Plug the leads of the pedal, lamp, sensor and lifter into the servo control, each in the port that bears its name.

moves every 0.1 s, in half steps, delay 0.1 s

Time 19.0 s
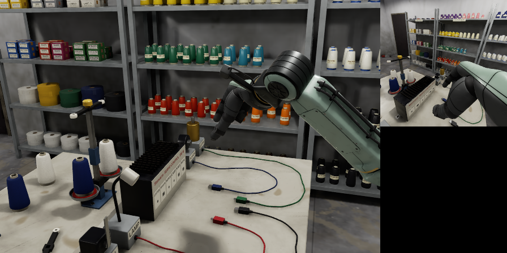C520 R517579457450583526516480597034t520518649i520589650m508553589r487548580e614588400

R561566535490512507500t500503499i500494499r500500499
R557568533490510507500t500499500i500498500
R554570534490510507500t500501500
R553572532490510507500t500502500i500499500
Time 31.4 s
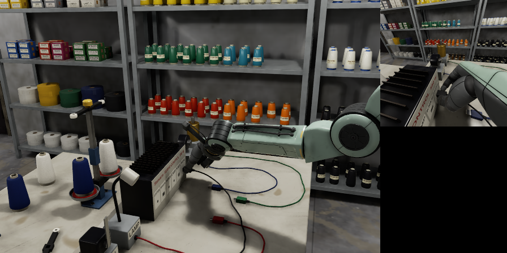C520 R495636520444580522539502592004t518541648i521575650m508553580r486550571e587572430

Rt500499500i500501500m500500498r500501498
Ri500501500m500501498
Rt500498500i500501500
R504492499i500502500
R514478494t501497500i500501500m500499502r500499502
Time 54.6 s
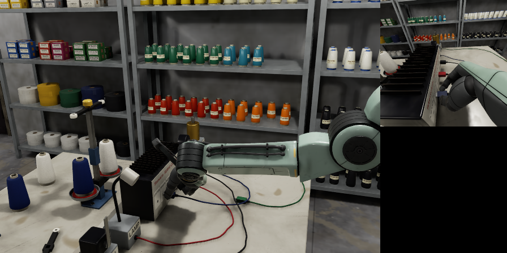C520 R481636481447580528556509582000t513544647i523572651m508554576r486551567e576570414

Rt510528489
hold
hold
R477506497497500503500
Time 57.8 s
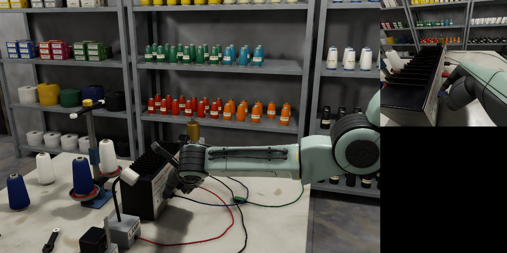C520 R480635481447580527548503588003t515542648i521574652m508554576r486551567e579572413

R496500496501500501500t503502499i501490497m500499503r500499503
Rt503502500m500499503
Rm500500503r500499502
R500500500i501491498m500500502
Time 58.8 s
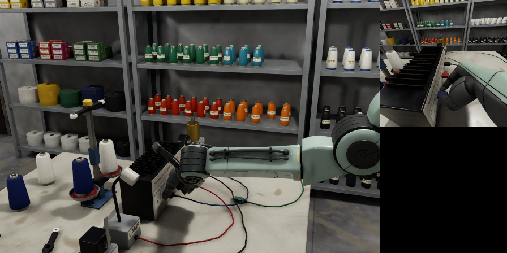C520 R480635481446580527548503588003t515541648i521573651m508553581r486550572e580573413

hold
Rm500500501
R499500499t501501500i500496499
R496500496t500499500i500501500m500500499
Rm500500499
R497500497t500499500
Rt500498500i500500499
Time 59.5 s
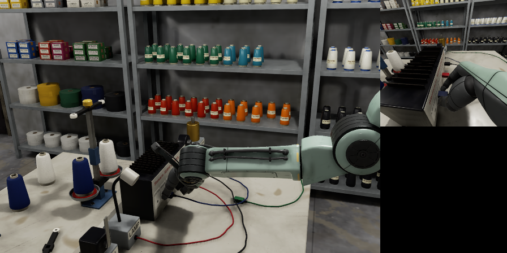C520 R480635481446580527548502588006t515540648i521576652m508553580r486550572e579572413

Rt500498500
Rt501495500i500503499m500500501r500500501
Rt502497500m500499504r500499504
Rt503499500i500501498m500499506r500498505
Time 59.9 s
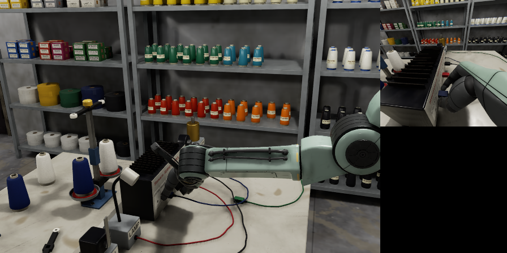C520 R479635480446580527548503588011t516536648i521578651m508553582r486550574e579572413

Rt503500500i500499499m500500506r500499505
Ri500498500m500499504
Rt503500500m499500503r500500502
R507490499i500498500
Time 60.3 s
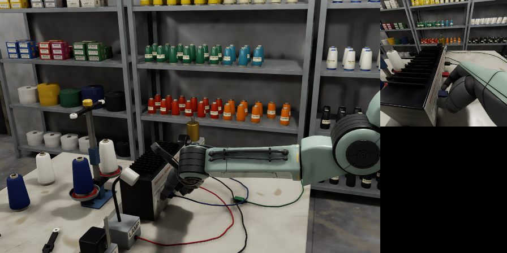C520 R480635480446580527548502588010t517536648i521578650m508552588r486549579e579572413

R516476496t504501501i500498500
R534468494t502501501m500501501r500500501
R554466494t500501500
R571472499t499500500
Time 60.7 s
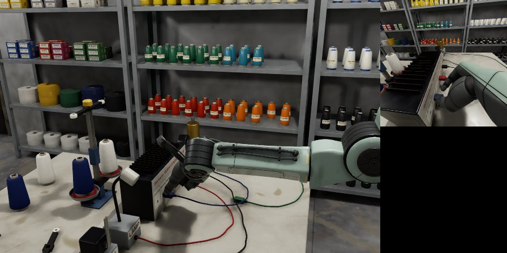C520 R487629479446580527548503588008t521537649i521576650m508553589r486549580e588578410

R585484505501498499500
R596496508501496499500t499498500i499502500
R599502511t499497500i499503500
R599504511503498500500
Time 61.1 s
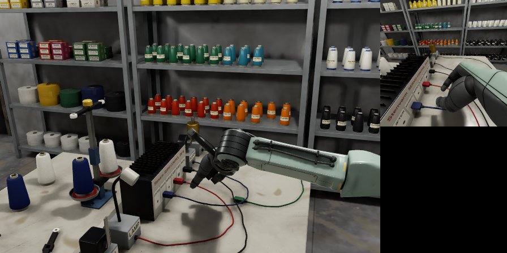C520 R507627481446580526546502589011t520535649i520577650m508553590r486549580e607586407

R599504511504498499500t500498500
R596508511
R593516511
R586522509
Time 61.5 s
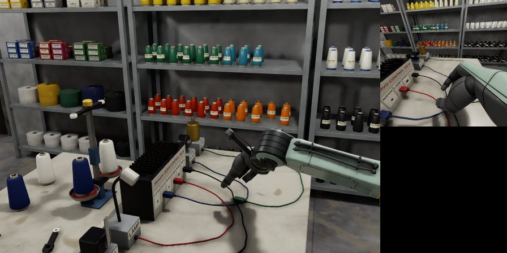C520 R529628483446580527545501589013t519533649i520578650m508553590r486549580e626590401

R572524506501500499500
R557522505
R540518505
R523512503500500500500
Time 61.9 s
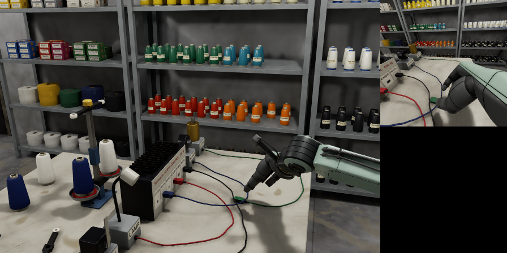C520 R542633484446580527545500589013t519533649i520578650m508553590r486549580e636591396

R511506500
R503500500
hold
hold
R486504506
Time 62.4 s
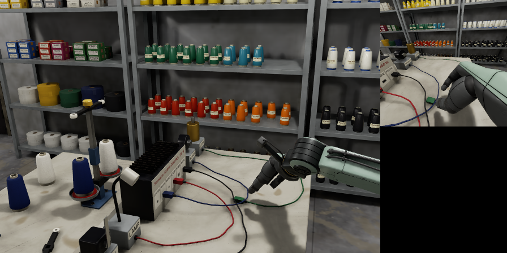C520 R543634484446580527545500589013t519533649i520578650m508553590r486549580e637591395

R472512514
R461520520
R459526522
R472528514
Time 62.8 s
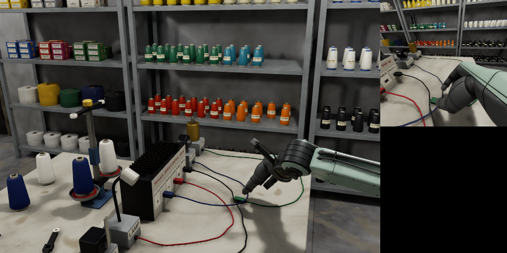C520 R537637488446580527545500589013t519533649i520578650m508553590r486549580e629590400

R486530506
R496530501
R500528500
R507522496
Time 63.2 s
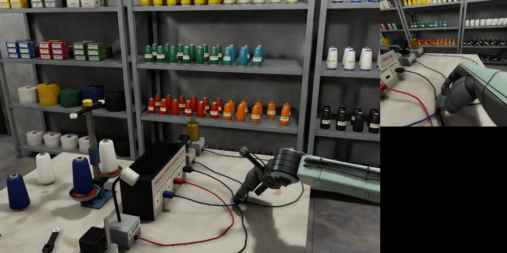C520 R534644489446580527545500589013t520533649i520578650m508553590r486549580e627590401

R508516491
R506508494
hold
hold
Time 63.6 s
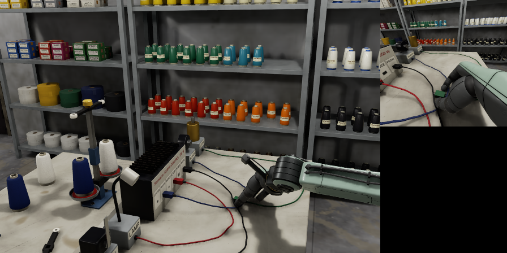C520 R535646488446580527545500589013t520534649i520578650m508553590r486549580e628590401

hold
Rt499504500i501495500
Rt499506500i501493500
hold
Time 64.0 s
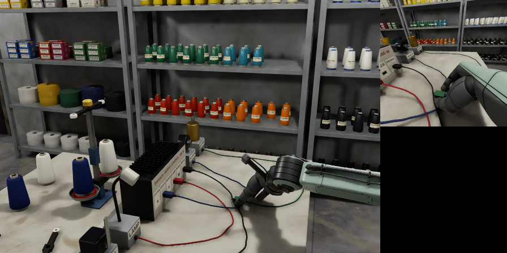C520 R535646488446580527545500589009t521536649i521575651m508553590r486549580e628590401

Rt499506500i501493500
Rt499501499i500498499
Rt499509497i501491497m500500499r500500499
Rt500516495i502483494m500500496r500500496
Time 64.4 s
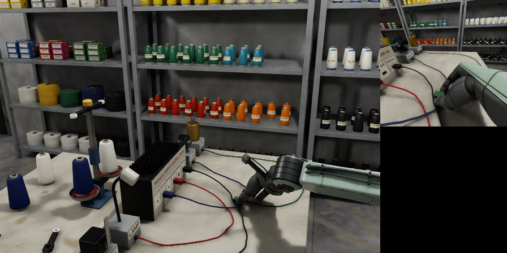C520 R535647488446580527545500589005t521538649i521571650m508553589r486549580e628590401

Ri503485496
R500500500t500511498i502490498m500500496r500500496
Rm500500496r500500497
Rm500500496r500500497
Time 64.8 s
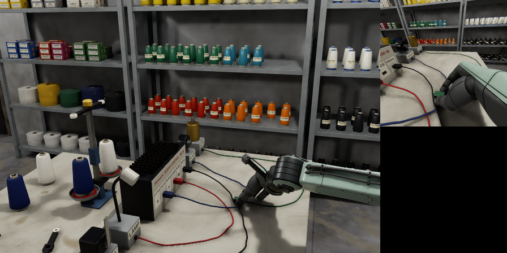C520 R535646488446580527545500589004t521539649i522571651m508553584r486549575e628590401

Rm500500496r500501497
Ri501489496m500500496r500501497
R507498499t500513497i502487496r500501497
R517492497t500513496m500500497r500501497
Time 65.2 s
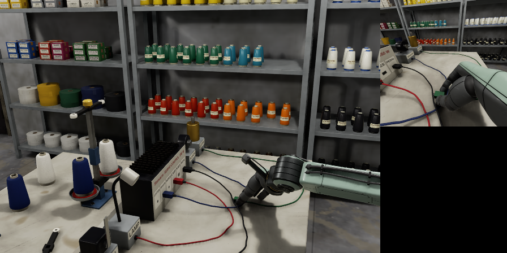C520 R535646488446580527545500589004t521539649i522571651m508553580r486550571e629590400

R520482497i502487496m500500497r500501497
R513474498m500501497
R504478499r500501498
R500490500
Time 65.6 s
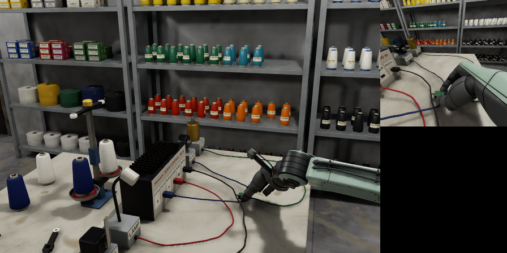C520 R538642487446580527545500589004t521539649i522571651m508554576r486551568e631591399

hold
hold
hold
R501488504
R501476510
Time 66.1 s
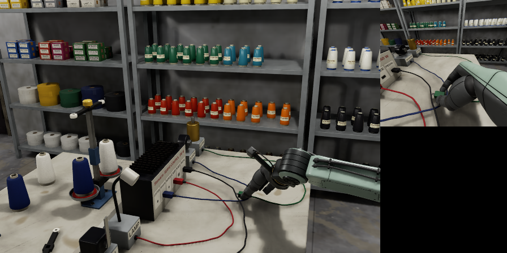C520 R538641488446580527545500589004t521539649i522571651m508554576r486551567e631591399

R502470516
R502468518
R500470517
R499478516
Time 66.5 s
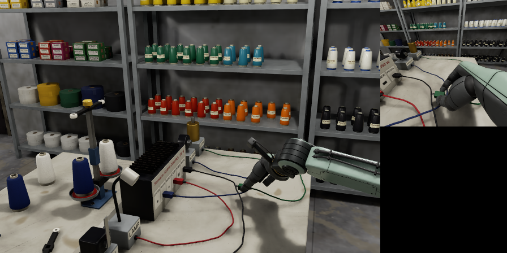C520 R538635491446580527545500589004t521539649i522571651m508554576r486551567e630590400

R500488508
hold
R500500500
hold
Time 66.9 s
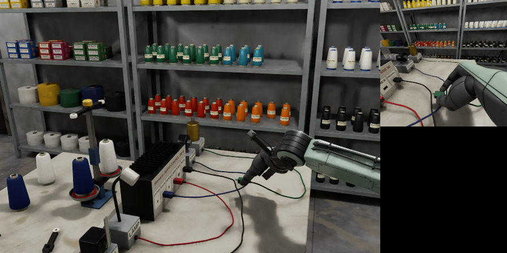C520 R538633493446580527545500589004t520539649i522571651m508554576r486551567e630590400

R497498500
R490490504
R480480509
R462474507
R443472503
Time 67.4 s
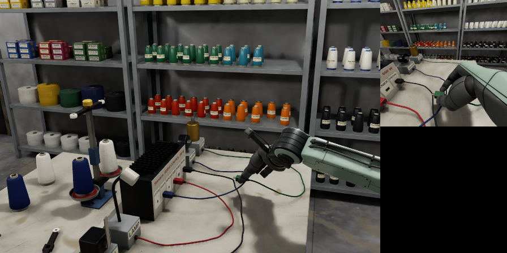C520 R535630494446580527545500589004t520539649i522571651m508554576r486551567e625590403

R428476488
R418484470
R422496448
R429504433
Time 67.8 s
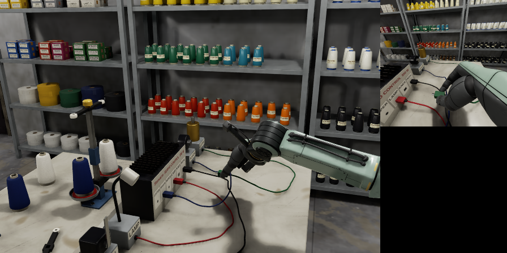C520 R519625489446580527545500589004t520539649i522571651m508554576r486551567e614588406

R433508428t501514496i502485495
R432508430t501513497i502486496
R432510433
R434512438
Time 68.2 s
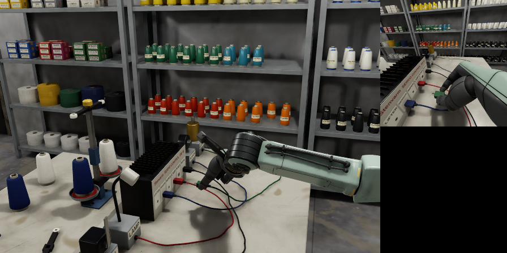C520 R503627474446580528545499589004t520539649i522571651m508554576r486551567e604585405

R437524461
R443536486t501515496i502486495
R453534505t501517495i502483494
R460524512t501519494i502481493
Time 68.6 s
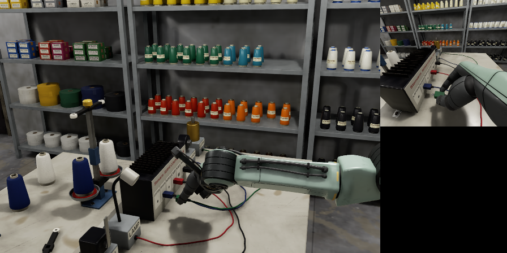C520 R490633467446580528545499589004t520539649i522570651m508554576r486551567e592581405

R469514512t502522493i503479492
R477504509t502524492i504477491
R487500504t502522493i504479492
Rt502520493i503481493m500500499
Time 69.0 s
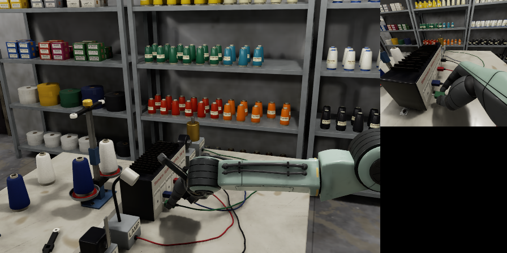C520 R483636469446580527545500589004t520539649i521570651m508554576r486551567e586577407

Rt501513496i502487496
hold
hold
R496498504
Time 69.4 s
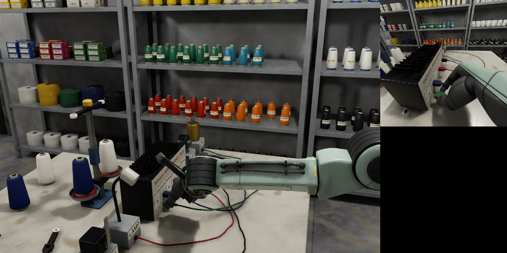C520 R483636469446580527545500589004t519539649i521571651m508554575r486551567e586577407

R490496507
R489496506
R492498503
R493500501499502501500
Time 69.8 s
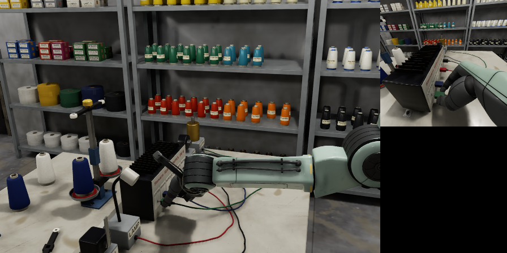C520 R481635470446580527545500589004t519539649i521571651m508554575r486551567e584576408

R492500503497506503500
R489500503494508503500
R486502500494510503500t503516496i503484495
R489502500496506501500t504518495i503482494
